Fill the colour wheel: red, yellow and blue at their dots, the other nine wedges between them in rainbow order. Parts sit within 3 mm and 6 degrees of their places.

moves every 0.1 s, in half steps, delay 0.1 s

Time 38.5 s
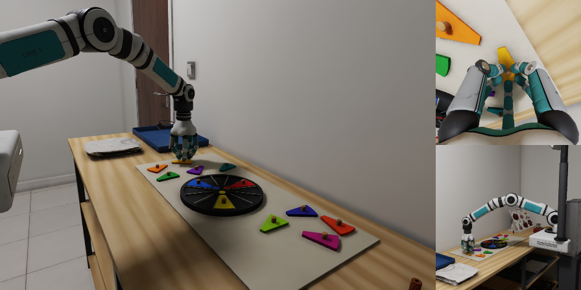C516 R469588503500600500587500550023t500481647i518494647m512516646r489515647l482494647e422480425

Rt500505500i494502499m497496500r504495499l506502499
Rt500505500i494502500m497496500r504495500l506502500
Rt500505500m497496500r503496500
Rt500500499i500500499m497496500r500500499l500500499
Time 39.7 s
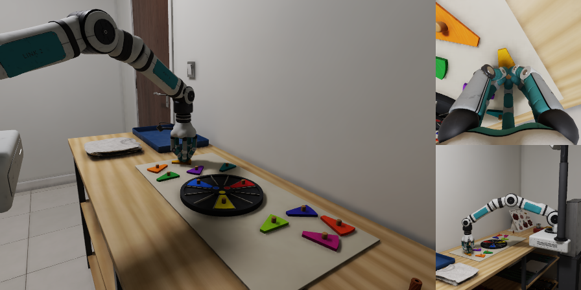C516 R469589503500600500587500550008t500488647i512497648m507510647r493509647l489497648e422481425

R512446474516508491500m495494496r506491494
R520448457524516485500
R528456441529522482500
R534466430533524481500
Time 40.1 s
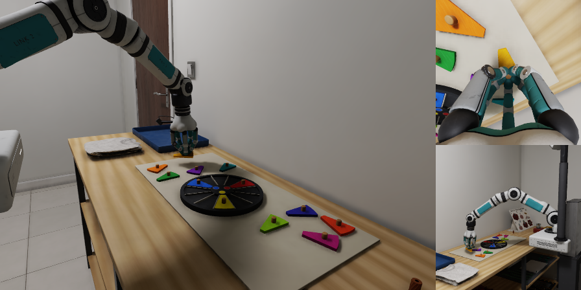C516 R472579499507599511589489544008t500488647i512496648m507510647r493509647l489496648e419466417

R541474419531528482500
R547478408528532484500
R553484399524532485500
R557486394519534490500
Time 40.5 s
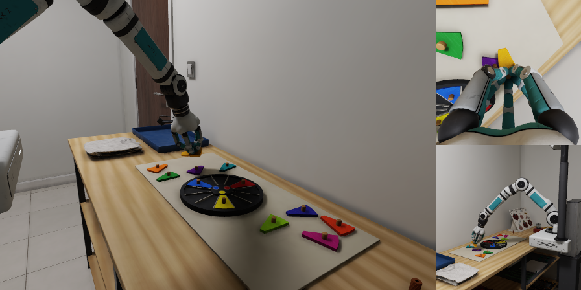C516 R481573483525592529593469520008t500488647i512496648m507510647r493509647l489496648e417450402

R561490393512534494500
R562494391506534499500
R562496391502534502500r506490494
R564498391499534506500
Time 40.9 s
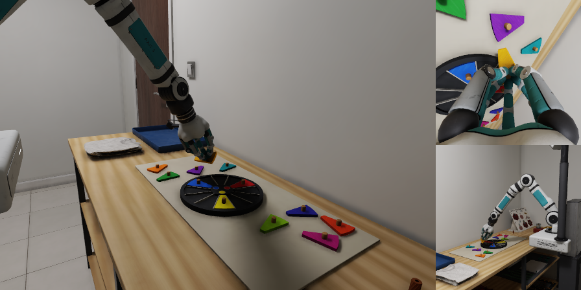C516 R494572460537588531593464493008t500488647i512496648m507510647r493509647l489496648e418444391

R563502393495536511500
R562504397492536519500
R558508406486536524500
R552512413484534527500
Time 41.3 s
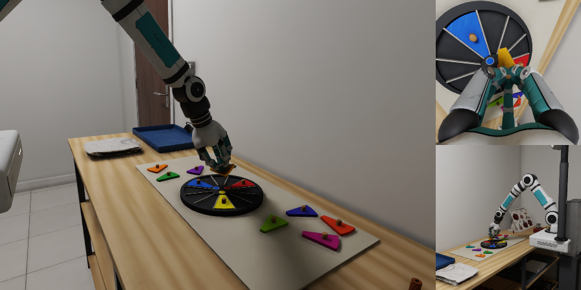C516 R507572437535592519591471469008t500488647i512496648m507510647r493509647l489496648e424444384

R545516426485532531500i490502495r507490493
R538518439485530531500
R529522455485524529500
R520526468488518524500
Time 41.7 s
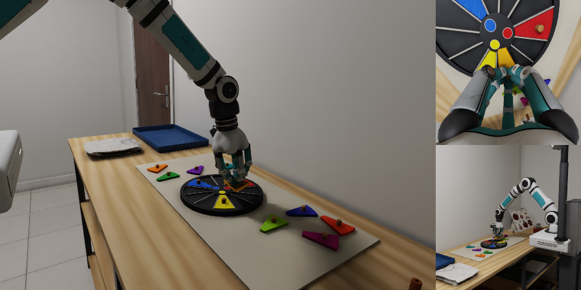C516 R517576420516599502586487450008t500488647i512496648m507509647r494509647l489496648e435451382

R510530482493512515500
R504528491
R501516496498502502500
hold
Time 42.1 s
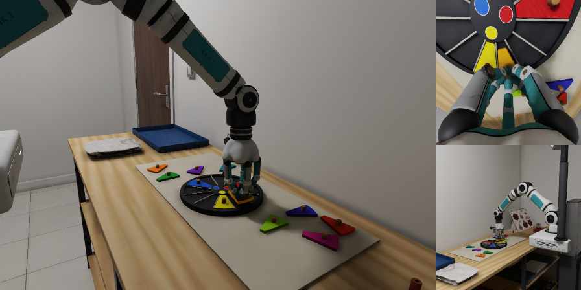C516 R519583415503600495582494442008t500488647i512496648m507509647r494509647l489496648e442459383

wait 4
R498498500
Ri490501495m496495497l510503495
hold
hold
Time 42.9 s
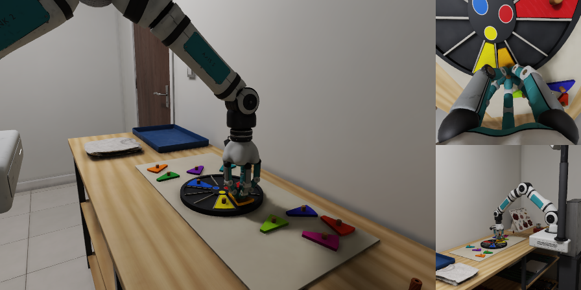C516 R519583415503600494581494442008t500487647i512496648m507509647r494509647l489496648e443460384

R498506500498498500500
R496512501497496497500
R492512506
R490506508502498500500
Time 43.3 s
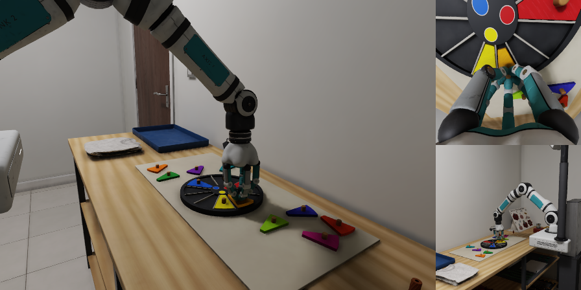C516 R519585416504600493582492444008t500487647i512496648m507509647r494509647l489496648e443461385

R495504503509500506500
R501506496514500509500
hold
R501500496503500503500
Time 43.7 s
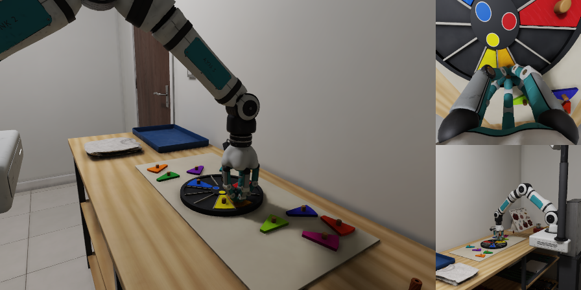C516 R518587417500600499583500444008t500487647i512496648m508509647r494509647l489496648e444462384

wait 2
Rt500505497i493501496m497497497r505492495l508502496
R498500498t500502499i497500499m499499499r502497499l503501499
Rt500499500i501500500m500501500r500501500l499500500
hold
Rt500499500m500501500r499501500
Rt500499500i501500500m501501500l499500500
Rt500497500i503499500m502503500r498502500l497499500
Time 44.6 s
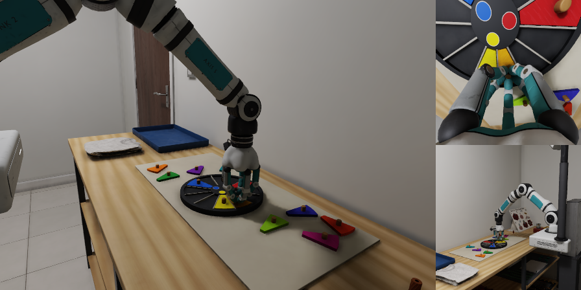C516 R518587416499600500583501444011t500486648i513496648m508511647r493511648l488496648e445462383

R500496498t500499500i502499500m501501500r499501500
R501476496503500497500t500496500i506498500m502503500r497504500l494498500
R506454493504498491500t500494499i507498499m504505500r496506499l492497499
R514448485509496479500t500492499i507498499m505507500r495507499l492498499
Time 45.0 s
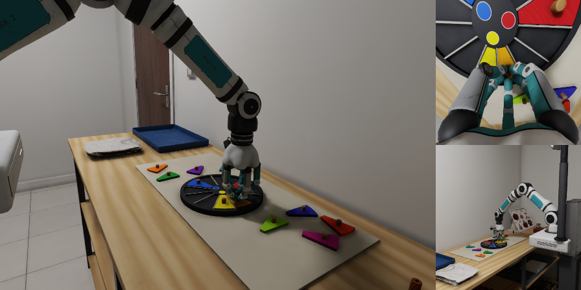C516 R519584416501600501583500444017t500482647i517494648m510513647r491513647l484494648e444461383

R522456474511496470500t500495499
R535466465512496464500t500498500m502503500
R547472457511494461500m500501500
R566478443506492462500
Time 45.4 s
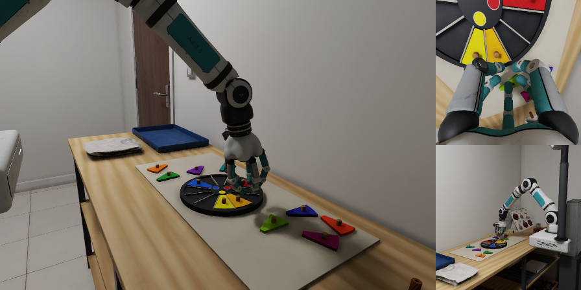C516 R525575411524597509583485446031t500476646i523493647m514519647r487519647l477493647e437451377

R581484432501490469500
R593490425494488482500
R598496422488490497500
R590506430487490513500
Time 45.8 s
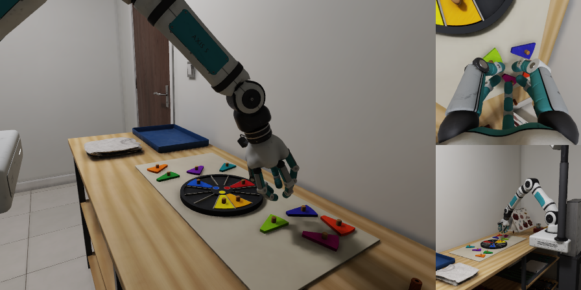C516 R544572396540591510583469453031t500476647i523493647m514519647r486519647l477493647e439452370

R577510441486492524500
R560512454488492528500
R545514465491494529500
R532516475493496529500
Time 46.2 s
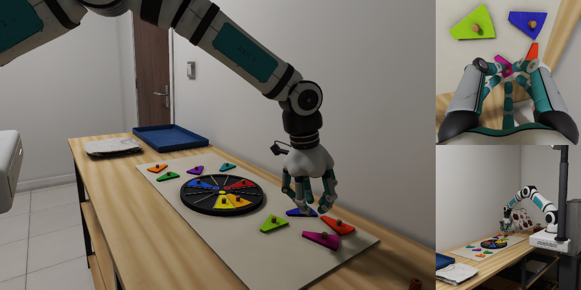C516 R559575384522598504590481461031t500476647i523493647m514519647r486519647l477493647e453467367

R525518481494496525500
R519522488495496523500
R510526492496498516500
R503528495498500508500
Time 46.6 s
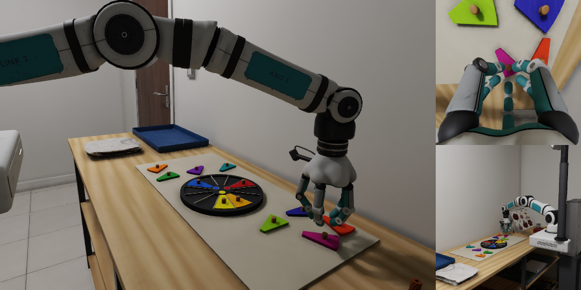C516 R564580380502600501593498464031t500476647i523493647m514519647r486519647l477493647e464489366

R500516498500500502500
R498506500
hold
R498498500500500500500
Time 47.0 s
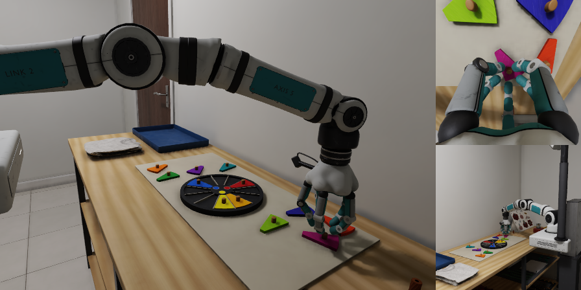C516 R564584379500600500593500464031t500476647i523493647m514519647r486519647l477493647e466497366

hold
hold
R501504496t500501500i499500500m499499500r501499500l502500500
R505512495t500505500i495502500m497496500r503496500l505501500
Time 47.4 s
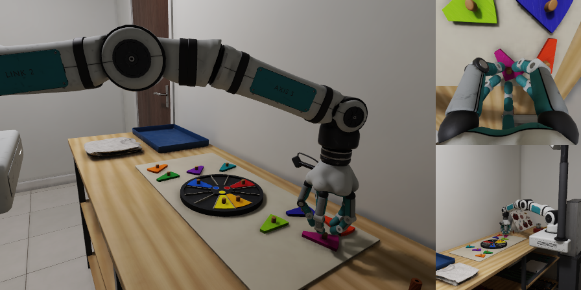C516 R565584379500600500593500464031t500476647i523493647m514519647r486519647l477493647e466498366

R503520495m497496500l506502500
R498522498500500498500t500505500i494502500m497495500r503495500l506502500
R496518499t500505500i494502500m497495500r503495500l506502500
R498510500t500505500i494502500m497495500r503495500l506502500
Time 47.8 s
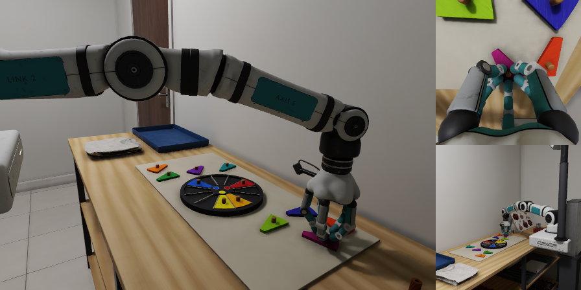C516 R565588378500600500593500464020t500482647i517495647m511515647r489515647l483494647e467502366

Rt500505499i494502499m496495499r504495499l506502499
Rt500505500i494502499m496495499r504495499l507502499
Rt500505500i499500499m496495499l504501499
Rt500501499i496501498m498497498r502498498l504501498
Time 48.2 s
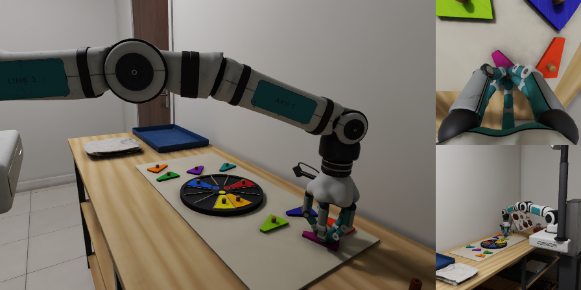C516 R566589378501600500593500464010t500487647i513496648m508510647r493510647l488496648e467503366

Rt500504497i491503495m495494495r504494496l508503495
Rt500507495i487504493m493490492r507490493l512504492
Rt500508495i487504492m492489492r507490493l513504492
Rm493490493
hold
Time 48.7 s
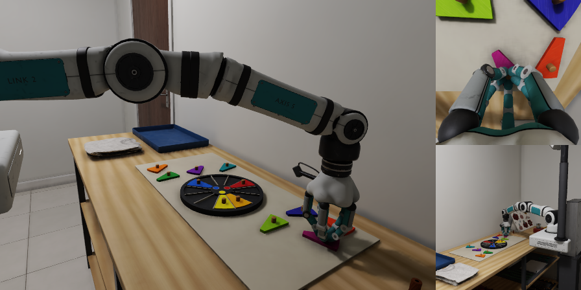C516 R566589378501600500593500464007t500488646i512496647m507509646r493509646l489496647e467503366

Ri488504493
hold
hold
R496498501
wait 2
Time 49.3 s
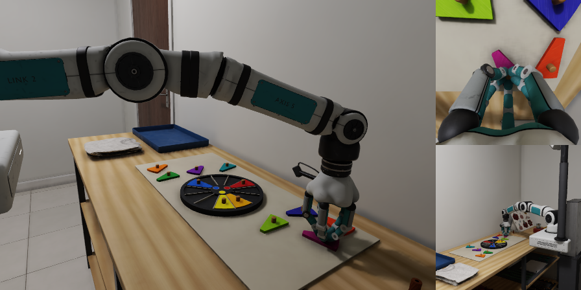C516 R565590379501600500593500464007t500488646i511496646m507509646r493509646l489496647e467502366

R496496499
hold
hold
R496478501500500498500t500506496i489503494m494491494r506492494l511504493
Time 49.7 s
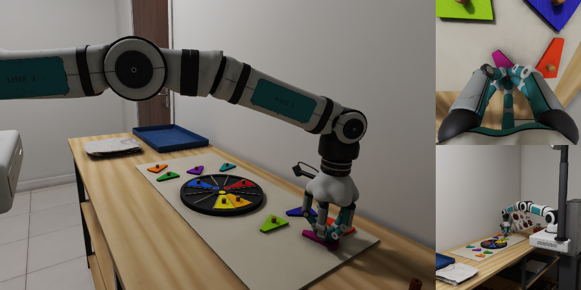C516 R565589379501600500593499464007t500488646i511496646m507509646r493509646l489496647e467502366

R493456505501498496500t500506497i490503495r506493495
R489450512501492488500t500505497i491503495m495492495l510503494
R483462519502486480500m495493495r505494495
R478466524503482478500i491503495r505494496l509503495
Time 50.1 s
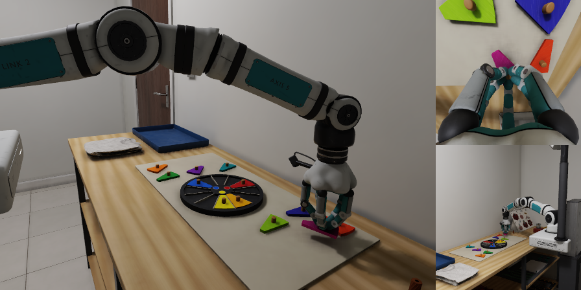C516 R564582381507600501595494468008t500488646i512496647m507509646r493509646l489496647e464491366

R472468533502476472500
R466470543503472468500i492503495r504494496
R455472555502466466500t500505498m496493496l508503495
R448478566500460465500
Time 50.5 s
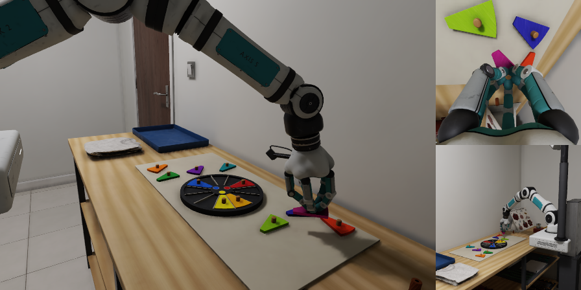C516 R559575389528596506595473486008t500488646i512496647m507510646r493509646l489496647e454469368

R443482579497456467500
R439484587494454470500i492502496
R436488592492454480500
R434492594490452488500
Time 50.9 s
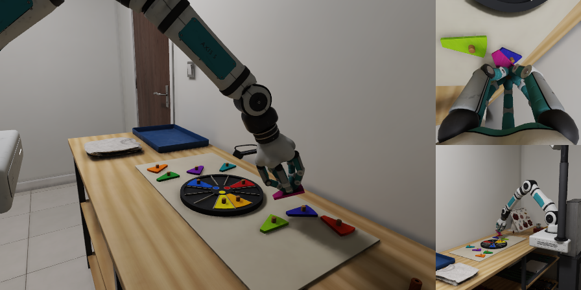C516 R547572407546587516586452518008t500488646i512496647m507509647r493509646l489496647e442455373

R436496594488452491500
R438498595485452495500
R438502593483450504500
R439506591479450512500
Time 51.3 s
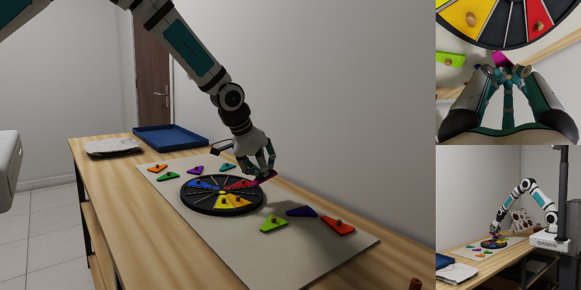C516 R534571428544587523570451552008t500488646i512496647m507509647r493509646l489496647e436451380

R446508584476452517500
R452512575475454521500
R461514563476458523500
R468518550476462525500
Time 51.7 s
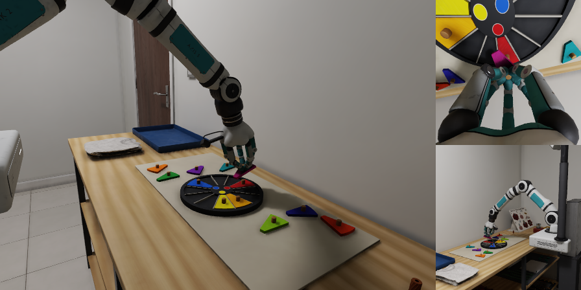C516 R522574446524595518551472581008t500488646i512496647m507509647r493509646l489496647e436456389

R477522538480468524500
R484526527483474521500t500505497i492503496m495494496r504495497l508502496
R491528514489484512500
R495528505497494505500
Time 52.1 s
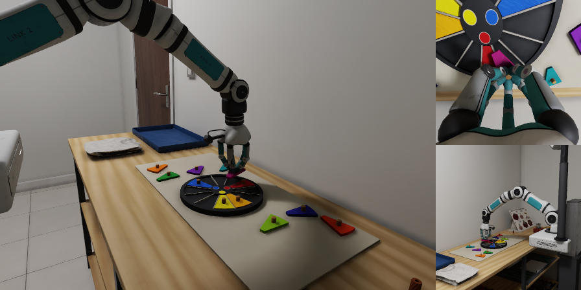C516 R517580454504600507535492593008t500488646i512496647m507510647r493509646l489496647e441467397

R496516499
hold
R500498498500500500500
hold
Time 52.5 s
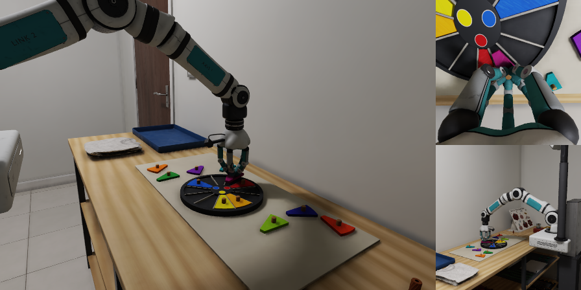C516 R517583455503600506534493594008t500488646i512496647m507510647r493509646l489496647e442470399

hold
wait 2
R499498496
R501498494
hold
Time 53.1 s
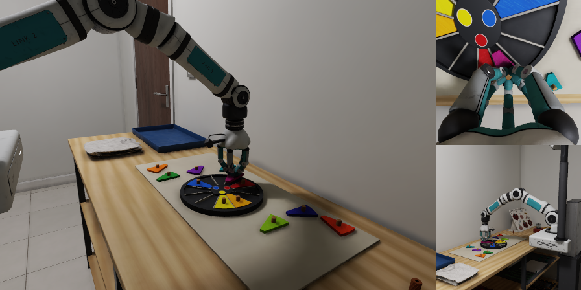C516 R517583455503600506534493594008t500488646i512496647m507510647r493509646l489496647e442471399

hold
hold
R498506498502498498500
R497514495505498497500m497493496r505494496
R494512488
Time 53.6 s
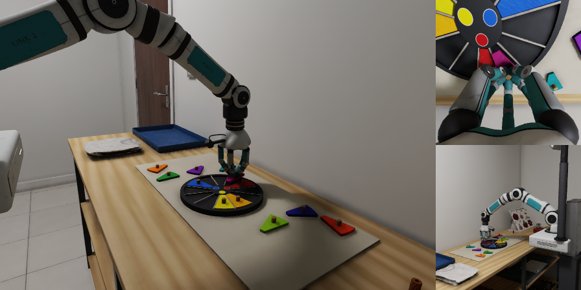C516 R517584454503600507533493594008t500488646i512496647m507510647r493509647l489496647e442471399

R493504486500500502500
R496502491490500506500
R500506498484500507500
R502506502
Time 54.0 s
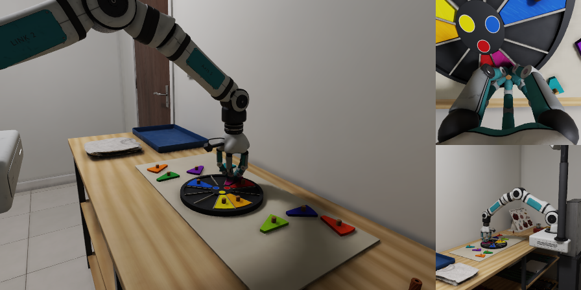C516 R516586453502600505533494594008t500488646i512496647m507510647r493509646l489496647e443471399

hold
R498496498500500500500
hold
Rt500504498i494502497m497495497r503496497l506502497
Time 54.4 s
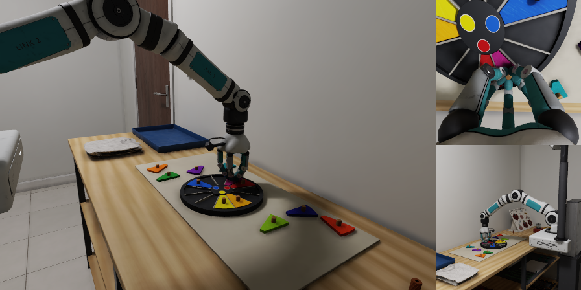C516 R516587453500600500533500594008t500488646i512496647m507509647r493509646l489496647e444474400

Rt500501499i498501499m499498499r501499499l502501499
R500500498t500499500i501500500m501500500r500501500l499500500
Rm501500500
Rt500499500i501500500m501501500r500501500
Rr499501500l499500500
Rt500497500i503499500m502503500r498502500l497499500
R498498498t500497500i504499500r498503500l496498500
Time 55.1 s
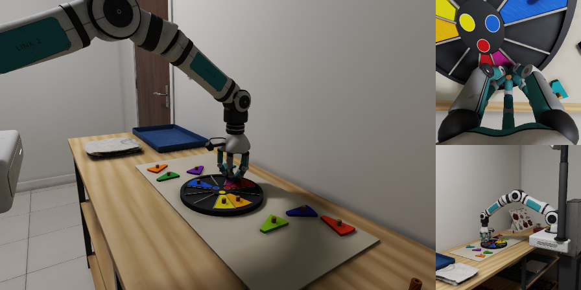C516 R516587453500600500533500594012t500486646i513496647m509511647r492511647l487496647e444475401

R498492498t500499500i503499500m501501500r499501500l498499500
R498470500502500498500t500497500i504498500m502503500r497503500l495498500
R497452505508502492500t500493500i506498500m504506500r496506500l493498500
R494450517515506481500r496506500
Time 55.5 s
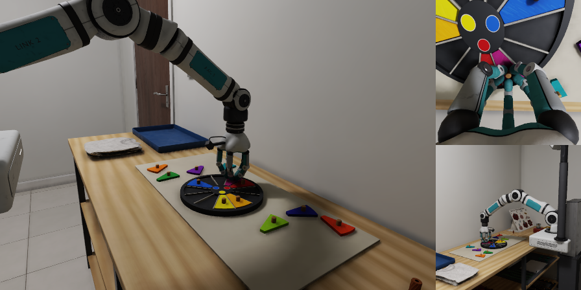C516 R516585453501600501533499594017t500483646i517495647m510513647r490513647l484494647e443473400

R493456533522510474500
R490464551527514473500m501502500
R488474571528518478500
R486486597523522491500
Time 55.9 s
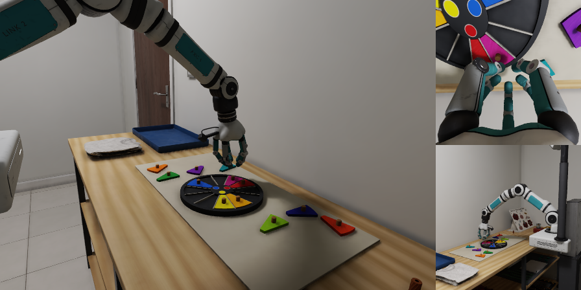C516 R516575461518597515538479590030t500477646i522493647m514519647r487519647l478493647e435462398

R487496610514524503500
R491506592499522514500
R495512567489516520500
R497514549487512522500
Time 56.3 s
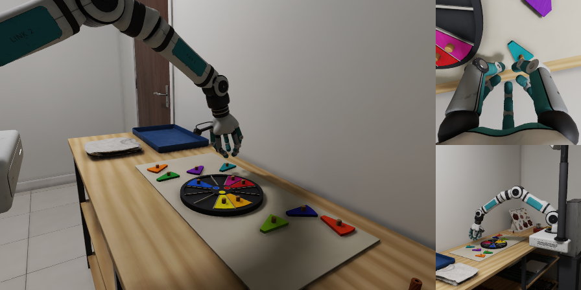C516 R513575483521596519552472581031t500476646i522493647m514519647r486519647l478493647e434469407

R496518534485510519500
R497522522486508517500
R498528510489504512500
R498528502494502507500
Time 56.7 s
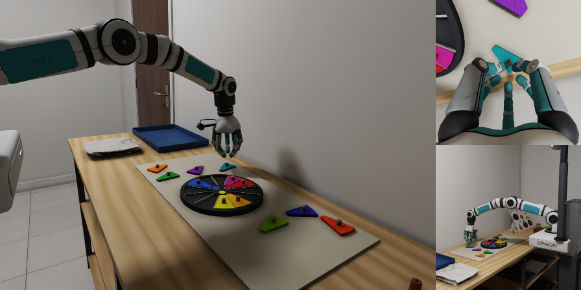C516 R513579491507599507562490578031t500476646i522493647m514519647r486519647l478493647e439491416

R498516500
hold
hold
hold
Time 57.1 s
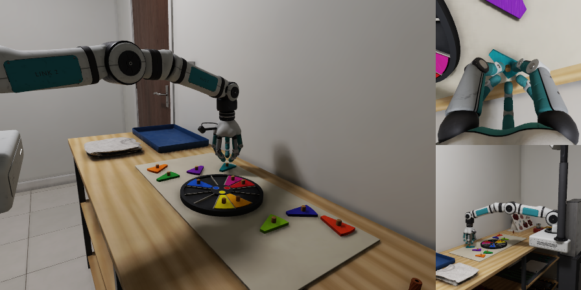C516 R513583492504600505563494578031t500476646i522493647m514519647r486519647l478493647e440499417

R499512496t500503500i496501500m498497500r502497500l504502500
R500524498t500505500i494502500m497496500r503496500l506502500
R500528498m497496500r503496500
R498520498t500505500i494502499m497495500r503496500l506502499
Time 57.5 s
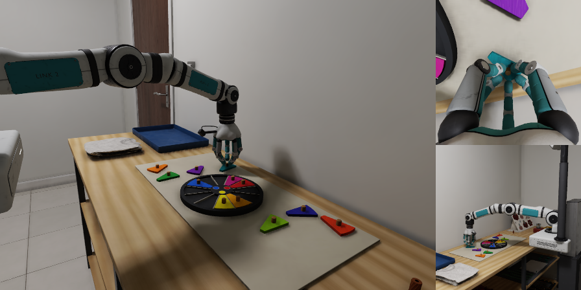C516 R513587492504600505563494578024t500480646i518494647m512516647r488516647l482494647e441501417

R499510496t500505500i494502499m497495500r503496500l506502499
Rt500505500i494502500m496495500r503495500l506502500
Rt500505500i495501500m496495500r503495500l505502500
Rt500505500m496495499r503495499l505502499
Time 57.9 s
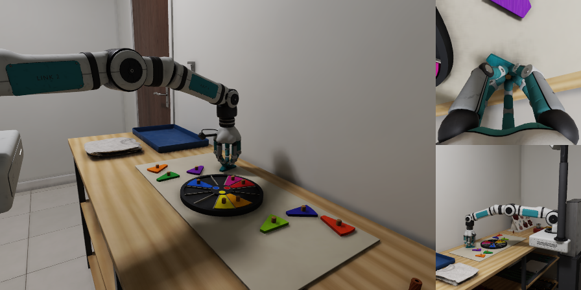C516 R513589492504600505563494578012t500486647i513496647m508511647r491512647l487496647e441503418

Rt500503500i500500499m496494499r504495499l501500499
Rt500502499i495501498m497496498r502497498l505501498
Rt500505496i490503495m494493494r505493495l510503495
Rt500509494i486505492m492489491r507490492l514505492
Rt500510494i486505491m492488491r508490492l515505491
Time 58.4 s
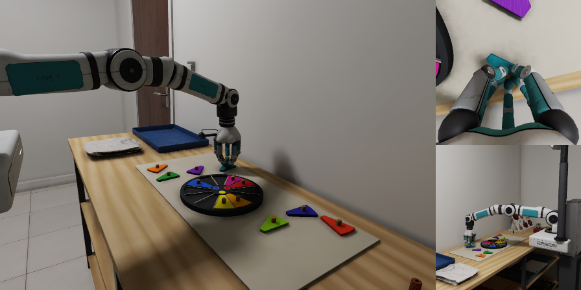C516 R513589492504600505563494578008t500487647i512496647m507509648r493509647l488496648e441503418

Rt500509495m492489492
R497492497t500508496i487504493r507491494l513504492
R497474495502498498500t500507496i488503493m493490493r506492494l512504493
R495456493505496495500i489503494m494491494r506492495
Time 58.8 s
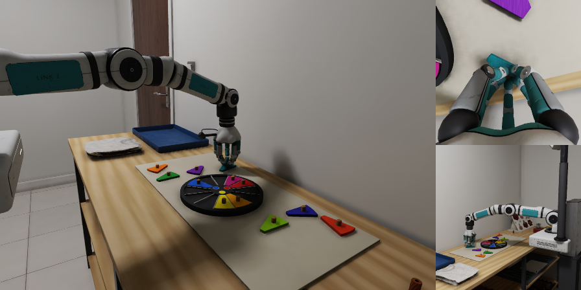C516 R513589492504600505562494578007t500488646i511496647m507509647r493509647l489496647e441503418

R493454484508490492500t500506497r505493495l511503494
R490462479511482486500i490503494m494492494
R491466477512478484500l510503494
R486470470513472480500i490503495m494492495r505494496
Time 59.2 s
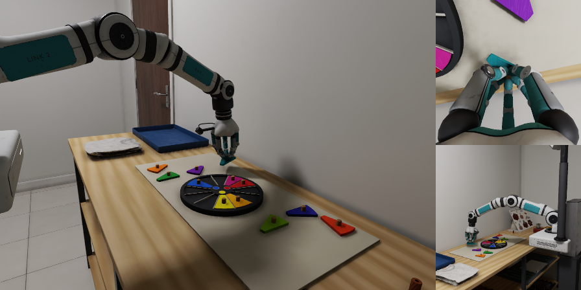C516 R511580490512599512553483583007t500488647i511496647m507509647r493509647l489496647e438485414

R482474463514464476500
R478474454512458472500
R472476440507450469500
R468480431502444466500m495492495l510503495
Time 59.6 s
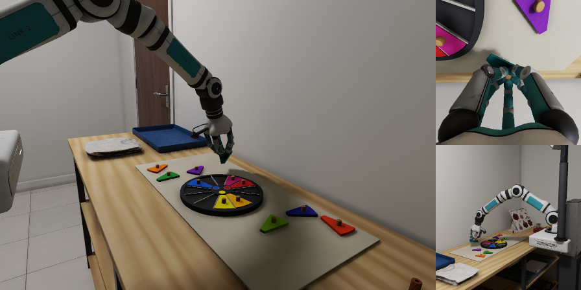C516 R508575482525593526523468592008t500488647i511496647m507509647r493509647l489496647e431464406

R465484427495442468500
R464490424488440473500
R466494425483440478500
R465496427478440481500
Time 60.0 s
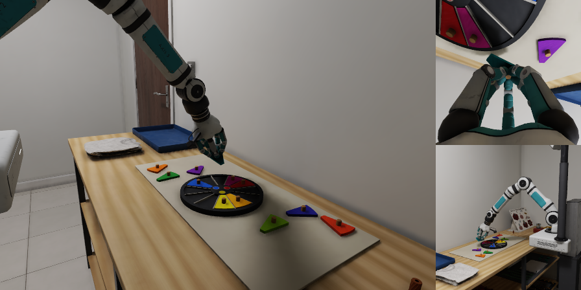C516 R500572467532588534475473593008t500488647i511496647m507509647r493509647l489496648e424450395

R466498425473438484500
R467500427470438489500
R471502430468438497500
R472506434468438505500
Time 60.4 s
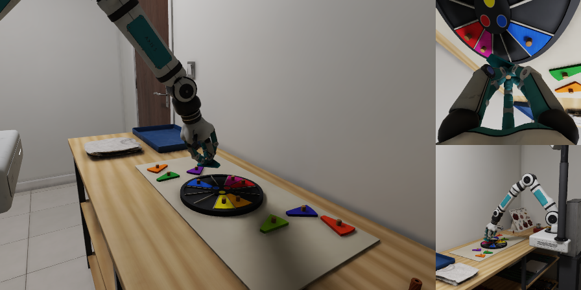C516 R493572451526592529434495575008t500488647i511496647m507509647r493509647l489496648e420443387

R474510441469440511500
R478512450470442516500
R483516457473446521500
R486520462474452523500
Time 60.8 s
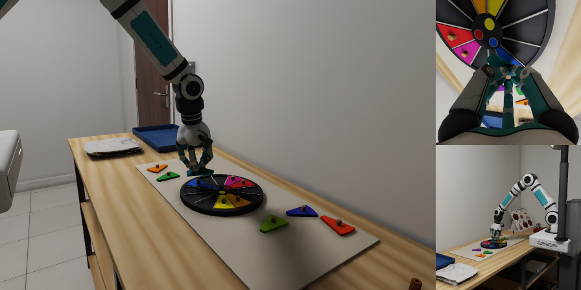C516 R487575439507599516408500539008t500488647i511496647m507509647r493509647l489496648e421443385

R488522471481460522500
R492524480485468519500i490502495r504494496l510502494
R496528489491482512500
R497528493497492505500
